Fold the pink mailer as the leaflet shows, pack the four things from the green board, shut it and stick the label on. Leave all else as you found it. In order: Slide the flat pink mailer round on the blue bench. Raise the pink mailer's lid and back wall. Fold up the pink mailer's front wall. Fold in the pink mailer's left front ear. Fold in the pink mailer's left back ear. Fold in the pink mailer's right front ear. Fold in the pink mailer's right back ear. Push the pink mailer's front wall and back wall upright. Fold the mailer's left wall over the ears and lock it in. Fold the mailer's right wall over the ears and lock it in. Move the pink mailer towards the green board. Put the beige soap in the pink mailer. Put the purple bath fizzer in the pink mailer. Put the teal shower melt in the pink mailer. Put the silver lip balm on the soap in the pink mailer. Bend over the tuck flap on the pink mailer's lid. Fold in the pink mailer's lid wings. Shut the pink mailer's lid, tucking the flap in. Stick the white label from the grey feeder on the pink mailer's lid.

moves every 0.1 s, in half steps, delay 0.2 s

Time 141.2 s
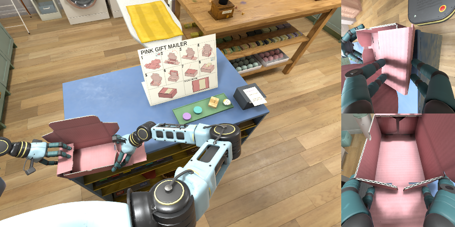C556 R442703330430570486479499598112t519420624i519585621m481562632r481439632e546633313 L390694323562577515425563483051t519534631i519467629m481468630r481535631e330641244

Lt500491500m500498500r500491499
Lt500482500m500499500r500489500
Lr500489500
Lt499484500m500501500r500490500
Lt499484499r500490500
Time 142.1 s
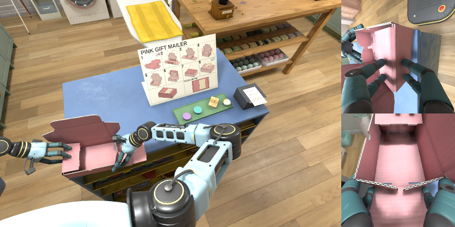C556 R442703330430570486479499598112t519420623i519585621m481562632r481439632e546633312 L390694323561578515424563483030t518513632i519466629m481466630r481519631e330641244

Rm500505496r500494496 Lt501502496i500504501m500505500
Rm500498500r500495497 Lt501509496i500505500m500507499
Rm500496502 Lt500512498i500506500m500508499
Lt500515501i500501500m500502500
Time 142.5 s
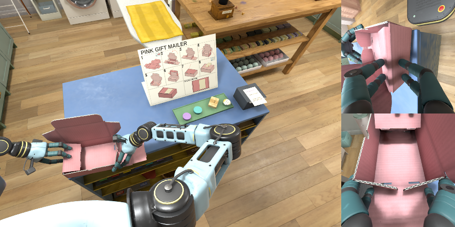C556 R442703330430570486479499598112t518419623i519585621m481567629r481438630e546633312 L390694323561578515424563483027t519509629i519466629m481466630r481515631e330641244

Lt499505503i500498500m500498500r500497499
Lt499497504m500493501r500494498
Lt500492502m500495500r500492497
Lt500494501m500498500r500490496
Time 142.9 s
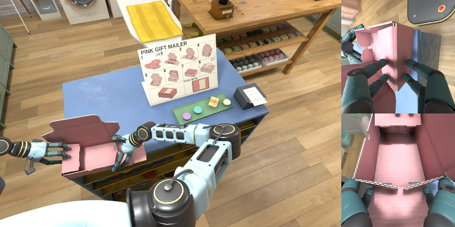C556 R442703330430570486479499598112t519419623i519585621m481564630r481437629e546633312 L390694323561578515424563483038t519523629i519469630m481470630r481518632e330641244

Lr500490496
Li500499500r500490496
Lr500491497
Li500500499r500493498
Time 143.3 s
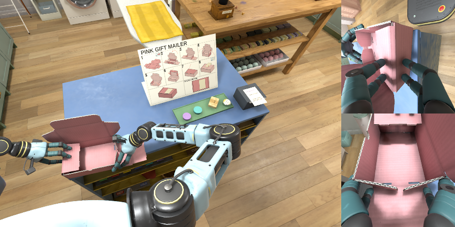C556 R442703330430570486479499598112t519419623i519585621m481564630r481437629e546633312 L390694323561578515424563483033t519516631i519467630m481467630r481515630e330641244

Rt500514508m500497501r500503503 Li500501499m500502500r500495499
Rt500521511m500495502r500506504 Lm500503500r500497500
Ri500494504m500494503 Li500501500m500504500r500498501
Rt500512505i501491506m500493503r500506504 Lm500501500r500499501
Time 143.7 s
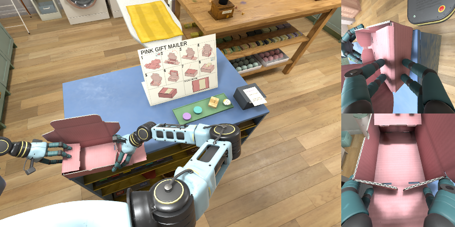C556 R442703330430570486479499598112t519421624i519585621m481564630r481438630e546633312 L390694323561578515424563483033t519515631i519466629m481466630r481513630e330641244

Ri502488507m500492502r500502502 Lr500499500
Rt501508503i502488508m500491502r500499501 Lm500499500r500498499
Ri502489507r500497498 Lt500499500r500497498
Lt500498499r500497497
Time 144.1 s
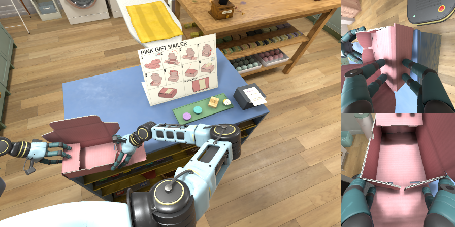C556 R443703330430570485478500598112t518430630i519585621m481562631r481441633e546633312 L390694323561578515424563483033t519516631i519467629m481468630r481516632e330641244

hold
Lt500497499r500496497
Lr500495497
Lr500495499
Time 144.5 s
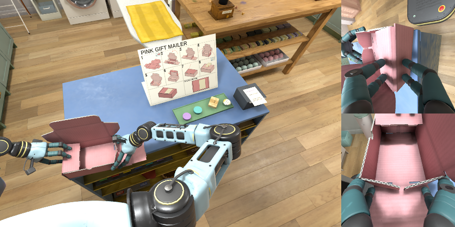C556 R443703330430570485478499598112t519429629i519584621m481561632r481439632e546633312 L390694323561578515424563483032t519515631i519467629m481467630r481515630e330641244

Lr500495500
Lt500498500r500495501
hold
L502500499501500502500
L502500499507494508500
L504500499514488518500t500501500r500501499
L503502497519484525500t500502500r500502499
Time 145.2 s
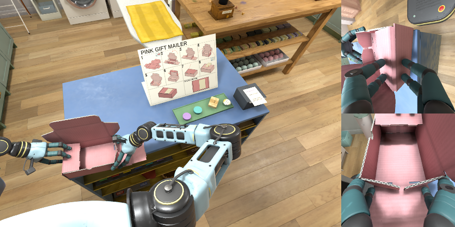C556 R442703330430570485478499598112t519429629i519584621m481561632r481439632e546633312 L390694323561578515424563483032t519515631i519467629m481467630r481514632e330641244

L505500496522482529500t500503500r500503498
L503500497524482528500t500501499i500499501r500501499
L505500496526482527500t500499499r500499500
L505500496530482528500
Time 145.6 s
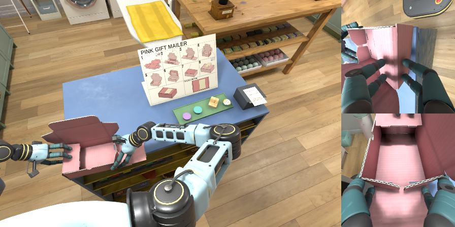C556 R442703330430570486479499598112t519429629i519584622m481560632r481439632e546633312 L390694323549583527418554482034t519517631i519467629m481467630r481516630e328639241

L507500496533482529500t500498500
L507500496537482530500i500498501
L507500496539482529500
L508498498539482529500t500499501i500496500
